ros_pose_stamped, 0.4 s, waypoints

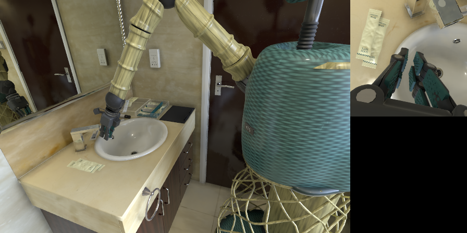R 793 -338 127, 39 -23 -89, -54 -84 -2, 14. Base. Camera 573 552 634, -15 -88 -45, -98 19 -4
pose: {position: {x: 0.7934, y: -0.3381, z: 0.1272}, orientation: {x: 0.933, y: -0.276, z: 0.224, w: 0.058}}
gripper: {position: 0.0140}
base: {forward: 0.0000, left: 0.0000, turn_left: 0.000}

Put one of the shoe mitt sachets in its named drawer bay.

pose: {position: {x: 0.8680, y: -0.2976, z: 0.1190}, orientation: {x: 0.938, y: -0.245, z: 0.240, w: 0.057}}
